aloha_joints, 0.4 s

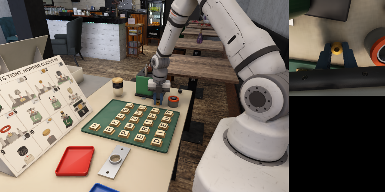R joints 29 45 109 0 26 32, 503 -248 16, 0 0 -100, -88 -48 0, 21. Torso joints 506. Base. Camera 107 525 500, 47 -75 -46, -84 -54 2
[0.511, 0.782, 1.897, 0.002, 0.460, 0.562, 0.19, 0.506, 0.000, 0.000, 0.000]

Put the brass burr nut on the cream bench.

[0.511, 0.782, 1.897, 0.003, 0.460, 0.560, 0.34, 0.506, 0.000, 0.000, 0.000]
